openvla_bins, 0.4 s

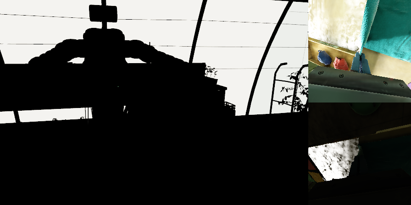R -202 18 1349, -33 93 15, 92 28 28, 4. L -144 76 1097, -32 94 15, 92 27 27, 4. Base. Camera 1282, 1 -97 -23

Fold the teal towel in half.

165 134 138 124 124 144 3 165 133 137 124 124 145 3 128 128 128
